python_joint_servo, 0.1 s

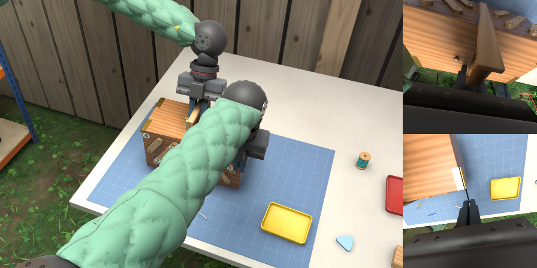R joints 109 21 -114 76 -68 73 -7, 935 -33 149, 5 7 -100, 83 -55 0, 4. L joints 113 30 -120 80 -41 74 -88, 871 110 165, -24 -36 -90, 83 -56 0, 16. Torso joints 545. Camera 690 -604 880, 18 68 -71, 97 -26 0
right.servo_j([1.902, 0.359, -1.983, 1.321, -1.191, 1.282, -0.124])
right.gripper.move(0.004)
left.servo_j([1.969, 0.529, -2.091, 1.403, -0.723, 1.290, -1.541])
left.gripper.move(0.016)
torso.move(0.545)

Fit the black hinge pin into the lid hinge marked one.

right.servo_j([1.898, 0.347, -1.980, 1.305, -1.189, 1.283, -0.127])
right.gripper.move(0.000)
left.servo_j([1.961, 0.532, -2.087, 1.402, -0.714, 1.291, -1.545])
left.gripper.move(0.000)
